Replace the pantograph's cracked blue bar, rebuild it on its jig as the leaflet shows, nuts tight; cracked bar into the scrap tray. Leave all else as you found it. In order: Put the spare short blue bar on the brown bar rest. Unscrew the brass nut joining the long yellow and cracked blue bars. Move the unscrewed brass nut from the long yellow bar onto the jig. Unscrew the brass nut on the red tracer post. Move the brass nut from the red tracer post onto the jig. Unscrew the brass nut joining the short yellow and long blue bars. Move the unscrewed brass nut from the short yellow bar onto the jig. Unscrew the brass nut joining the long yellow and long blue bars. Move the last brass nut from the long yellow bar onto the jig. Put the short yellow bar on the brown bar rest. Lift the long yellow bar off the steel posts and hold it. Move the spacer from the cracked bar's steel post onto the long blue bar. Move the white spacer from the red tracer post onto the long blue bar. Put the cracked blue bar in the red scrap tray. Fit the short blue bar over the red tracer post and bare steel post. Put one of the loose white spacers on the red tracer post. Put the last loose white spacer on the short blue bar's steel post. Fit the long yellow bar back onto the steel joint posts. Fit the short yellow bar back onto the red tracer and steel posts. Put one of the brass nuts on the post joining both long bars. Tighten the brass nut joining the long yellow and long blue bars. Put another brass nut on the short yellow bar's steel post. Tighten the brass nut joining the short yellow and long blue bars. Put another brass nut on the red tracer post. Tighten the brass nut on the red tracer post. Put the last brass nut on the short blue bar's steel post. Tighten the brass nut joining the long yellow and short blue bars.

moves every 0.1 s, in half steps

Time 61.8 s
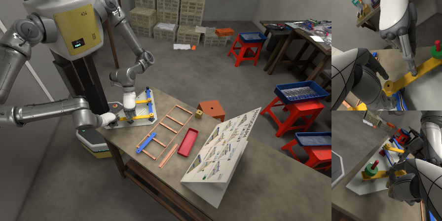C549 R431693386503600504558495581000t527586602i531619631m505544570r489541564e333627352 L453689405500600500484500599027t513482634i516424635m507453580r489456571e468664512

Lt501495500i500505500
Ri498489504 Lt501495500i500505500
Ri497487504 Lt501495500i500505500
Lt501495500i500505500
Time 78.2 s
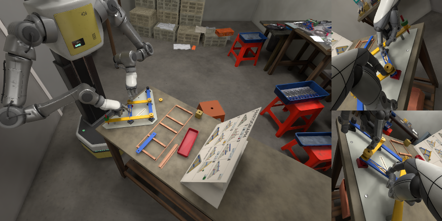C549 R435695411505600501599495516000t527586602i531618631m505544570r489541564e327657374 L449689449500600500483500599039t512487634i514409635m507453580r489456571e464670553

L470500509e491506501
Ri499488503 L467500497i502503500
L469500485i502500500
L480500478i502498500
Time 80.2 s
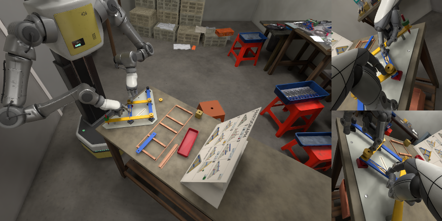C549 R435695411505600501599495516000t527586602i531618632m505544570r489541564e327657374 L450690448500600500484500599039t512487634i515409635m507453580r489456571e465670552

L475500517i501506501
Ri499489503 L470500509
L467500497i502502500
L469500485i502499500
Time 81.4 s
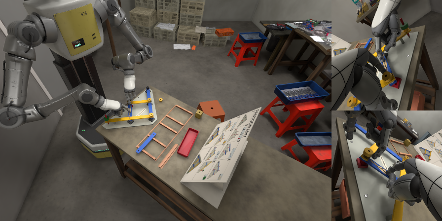C549 R435695410505600501599495516000t527586602i531619631m505544570r489541564e327657374 L449690443500600500484500599041t512487634i516407635m507453580r489456571e464671546

L518498523i500503500
L510500527i500504500
L497500527i500504500
Ri499488504 L485500525i501504500
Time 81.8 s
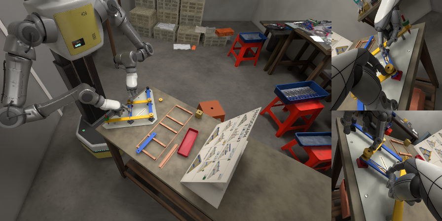C549 R435695411505600501599495516000t527586602i531619631m505544570r489541564e327657374 L450689448500600500484500599039t512487634i515410635m507453580r489456571e464670552

L475500517i501504500
L472500507
L470500496i501499500
L471500486
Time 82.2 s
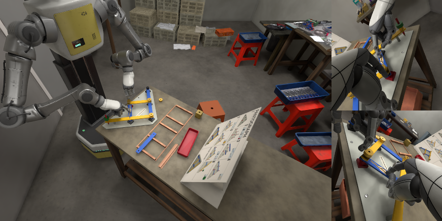C549 R435695411505600501599495516000t527586602i531619631m505544570r489541564e327657374 L444689449500600500484500599036t512487634i516416635m507453580r489456571e461672553

L480500478i501495500
L490500473i500494500
L503500473i500494500
L512500477i499495500e516494478
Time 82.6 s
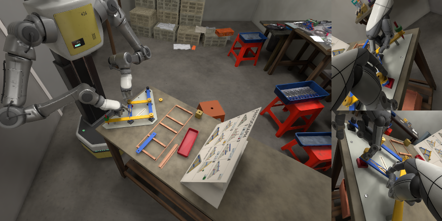C549 R435695410505600501599495516000t527586602i531619631m505544570r489541564e327657374 L443690443500600500484500599039t512487634i517410635m507453580r489456571e460673547

Ri498488504 L524498479
L530498481
L519498487i499501500
Li500503500
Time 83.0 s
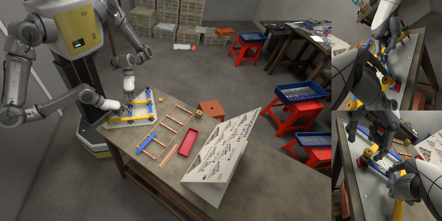C549 R435695411505600501599495516000t527586602i531619631m505544570r489541564e327657374 L447689440500600500484500599040t512487634i516409635m507453580r489456571e464671544

L499500502
hold
hold
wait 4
L502500494t500499500i500504500
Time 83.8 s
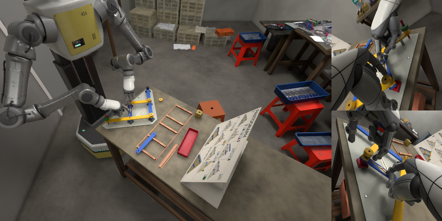C549 R435695411505600501599495516000t527586602i531619631m505544570r489541564e327657374 L447690440500600500484500599038t512487634i516411635m507453580r489456571e464671544

L505498485t500497500i500505500
L505496480i500505500
L504496482i500505500
Lt500498500i500505500
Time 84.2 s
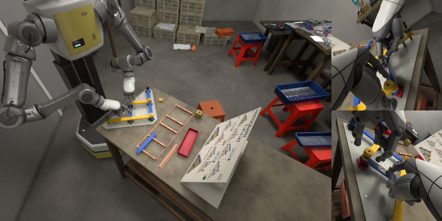C549 R435695411505600501599495516000t527586602i531619631m505544570r489541564e327657374 L448689436500600500484500599032t513484634i516418635m507453580r489456571e465671540

L501500498i500505500
Ri499487503 Lt501497500i500505500
Lt501497500i500504500
Lt501496500i500504500
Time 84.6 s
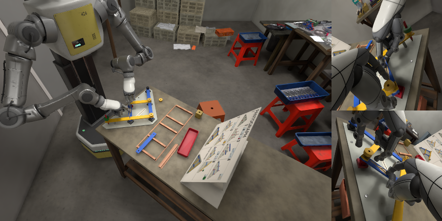C549 R435695411505600501599495516000t527586602i531619631m505544570r489541564e327657374 L448689436500600500484500599027t513482634i516423635m507453580r489456571e464671540

Lt501496500i500504500
Ri498487504 Lt501496500i500504500
Lt501496500i500505500
Lt501496500i500505500
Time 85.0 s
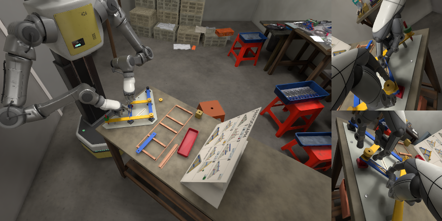C549 R435695411505600501599495516000t527586602i531619631m505544570r489541564e327657374 L448689436500600500484500599019t514476634i517428635m507453580r489456571e464671540

Lt501496500i500505500
Lt501496500i500505500
Lt500496500i500505500
Lt501496501i499500500
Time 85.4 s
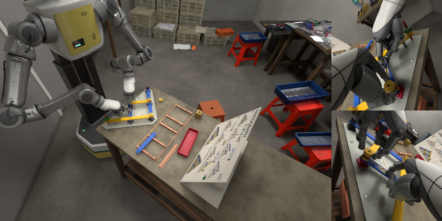C549 R435695411505600501599495516000t527586602i531619631m505544570r489541564e327657374 L448689436500600500484500599013t515472634i516432636m507453580r489456571e464671540

Ri498486505 Lt501496500i500499499
Lt501496500
Lt500498499i500503499
Lt500495499i501508499m500500499r500500499
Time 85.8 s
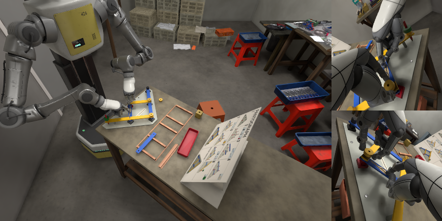C549 R435695411505600501599495516000t527586602i531618631m505544570r489541564e327657374 L448689436500600500484500599011t515469634i516431635m507453580r489456571e464671540

Ri499487504 Lt501491498i502513497m500500496r500500497
L500498500t501489497i502513496
L499494502t501489497m500500497r500500497
L499490502t501489497m500500497r500500497
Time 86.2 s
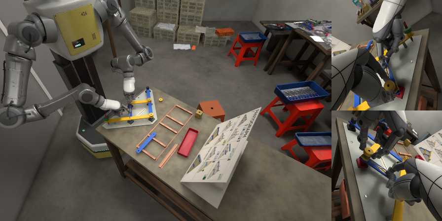C549 R435695411505600501599495516000t527586602i531618631m505544570r489541564e327657374 L448689436500600500484500599009t515469634i517433635m507452576r489456567e465671540

Ri498488503 Lt501489497i502511497m500500497r500500497
Lt501489497m500500497r500500497
Lt501489497m500500497r500499497
Lt500489498m500500497r500499497
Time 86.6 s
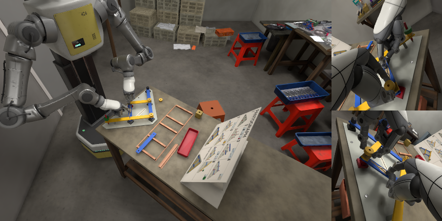C549 R435695411505600501599495516000t527586602i531619631m505544570r489541564e327657374 L448688436500600500484500599009t515468634i517433635m507452572r489455563e465671539

L502496501t501489498m500500497r500499497
L501482503t501489497m500500497r500499498
L505470504
L528468510t501489497m500499498r500499499
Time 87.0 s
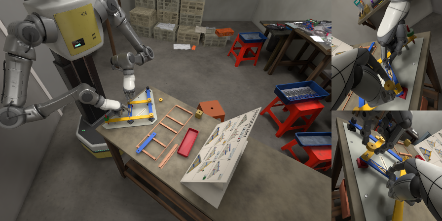C549 R435695411505600501599495516000t527586602i531619631m505544570r489541564e327657374 L449684436500600500484500599009t515469634i517433635m507452569r489454561e466670538

L559472520
Ri499487504 L583484528
L595494532
L601498532
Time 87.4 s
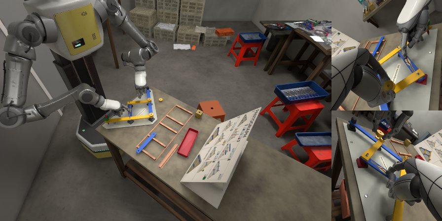C549 R435695411505600501599495516000t527586602i531619631m505544570r489541564e327657374 L468681442500600500484500599010t515469634i517433635m507451568r489454560e474664546

L601498532
L599498533
L599500533
L601500532
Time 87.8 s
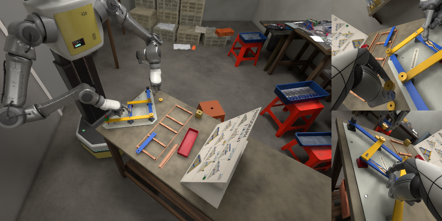C549 R435695411505600501599495516000t527586602i531619631m505544570r489541564e327657374 L489681449500600500484500599010t515469634i517433635m507451568r489454560e482655557

L597504531
L578530526
L553558518
L527574509
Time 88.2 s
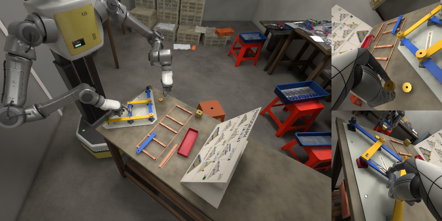C549 R435695411505600501599495516000t527586602i531618631m505544570r489541564e327657374 L505690453499600500484500599010t515469634i517433635m507451568r489454560e484650563

Ri498488504 L506576502
L498558499
L496538501
L497518501
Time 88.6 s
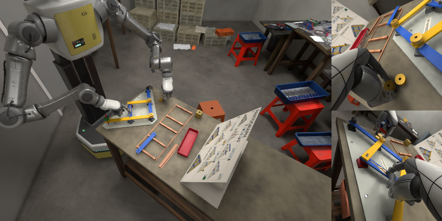C549 R435695411505600501599495516000t527586602i531618631m505544570r489541564e327657374 L505701453500600500484500599010t515469634i517433635m507451568r489454560e480655563

hold
Ri499488504
hold
R496512499 Lt502491498i501508498
R496500499 Lt500497499i500503499
R496482499 Lt500501500i500499500
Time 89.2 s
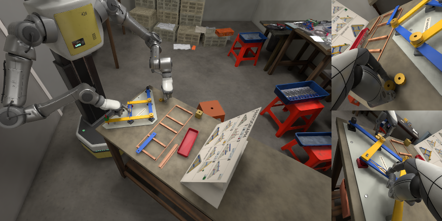C549 R435694411504600501599496516000t527586602i531616632m505544570r489541564e327657374 L505701453500600500484500599010t515469634i517433635m507451568r489454560e480655563

R496452499i499489503
R506426502i499492502 L498498499i500498500
R537436508i501506498 L497484501t500501500
R571460514i501509497 L497464501t500502500i500496500
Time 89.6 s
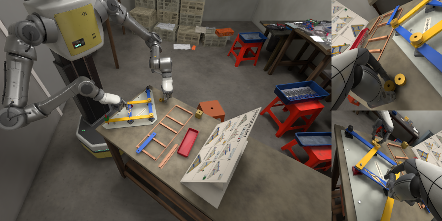C549 R438683411501600500599499516000t527586602i530606635m505544570r489541564e336654369 L505700453500600500484500599013t515471634i517431635m507451568r489454560e480655563

R593480519i501510497 L500434500t499506500i500492500m500501504r500501503
R599494521i501507497 L492414497t498509500i499489500m500501506r500502506
R595504519e599502514 L463418490t498511500i499488500m500500506r500503507
R585514516 L433436479t498511500i499489500m499500507r500502507
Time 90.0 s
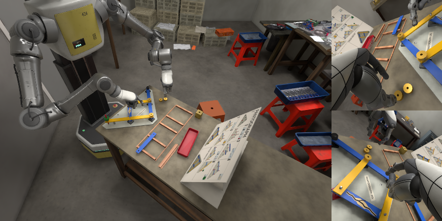C549 R458681414499600500599501516000t527586602i531617631m505544570r489541564e358655371 L502685452500600500484500599027t514479634i517420635m507452573r489456566e484650562

R552538509i500501500 L408462471t499508500i500491500m499500506
R518556504 L401488469m500501505r500500503
R500558500 L410518472
R497548501 L436540478
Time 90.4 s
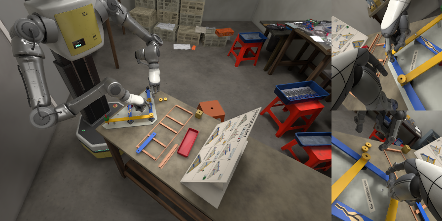C549 R466691416500600500599500516000t527586602i531619631m505544570r489541564e363658375 L483682446500600500484500599038t512487634i517412635m507453580r489457571e481656555

R497538501 L466546488r500500501
R497526501 L489538496
R496522499 L497522501
hold
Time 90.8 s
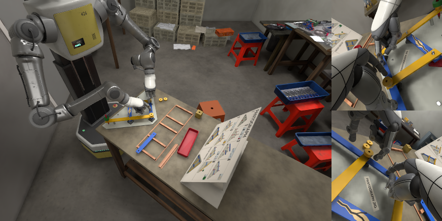C549 R466695416503600501599497516000t527586602i531620630m505544570r489541564e360660377 L478689445500600500484500599039t512487634i517412635m507453580r489457571e476661555

hold
R500516500 L502500501
Ri500497501
hold
Ri499497502
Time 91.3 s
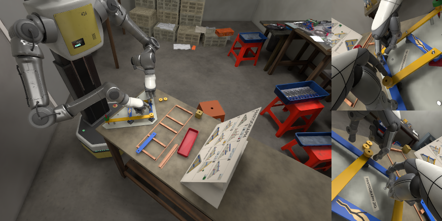C549 R466695416505600501599495517000t527586602i532620630m505544570r489541564e359660377 L479690445500600500484500599039t512487634i517412635m507453580r489457571e476661555

L508498509
Ri499496502 L517500525
Ri499497501 L521500532
L514500532
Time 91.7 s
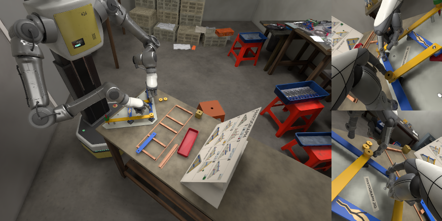C549 R466695416505600501598495517000t527586602i531620631m505544570r489541564e359660377 L481689449500600500484500599040t512487634i517408635m507453580r489457571e477659559

Ri499496501 L504502531i499504500
L491500527i500505500
L480500521i500506500
Ri499496502 L473500512i501505501
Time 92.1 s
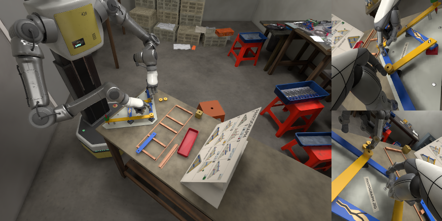C549 R466695416505600501598495517000t527586602i531619630m505544570r489541564e359660377 L481690454500600500483500599039t512487634i515411635m507453580r489457571e475658565

L470500502
L469500492i502500501
Ri500495502 L475500481i502498500
L483500475
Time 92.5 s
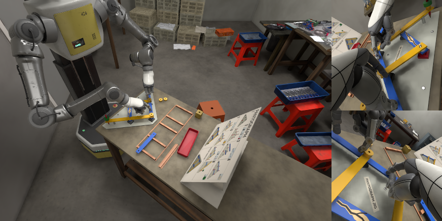C549 R466695416505600501598495517000t527586602i531620631m505544570r489541564e359661377 L475690454500600500484500599036t512487634i516416636m507453580r489457571e473661563

L496500473i500495500
L508500475i500494500
L519500481i499494500
Ri499494502 L527500488i499494499
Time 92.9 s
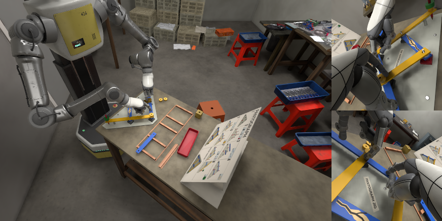C549 R466695416505600501599495516000t527586602i531620631m505544570r489541564e359661377 L475690448500600500484500599038t512487634i518413636m507453580r489457571e474661558

L532500498i498495499
Ri499493503 L533500509i497500499
L525498519
L516498527i498504500
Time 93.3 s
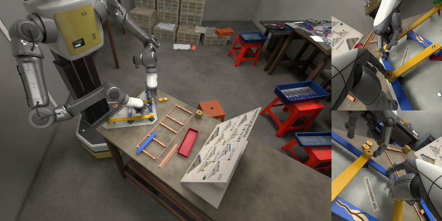C549 R466695416505600501598495517000t527586602i531619631m505544570r489541564e359660377 L481690449500600500484500599041t512487634i516407635m507453580r489457571e477659559

L503500528
L492500525i500505500
L483500520
L475500513i502505501
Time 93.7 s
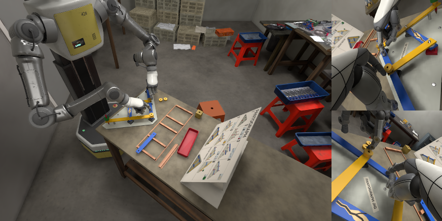C549 R466695416505600501598495517000t527586602i531619631m505544570r489541564e359660377 L481689454500600500484500599040t512487634i514409635m507453580r489457571e475658564

L470500502
L467500491i503501501
L474502483i502498500
L483500475i501496500
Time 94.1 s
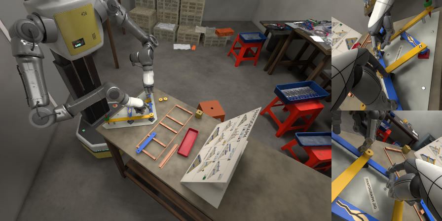C549 R466695416505600501599495516000t527586602i531619631m505544570r489541564e359661377 L475690453500600500484500599036t512487634i517416636m507453580r489457571e473661563

L494500473i500495500
Ri500494502 L507500473i500494500
L520500479i499494500
L527500488i499493500
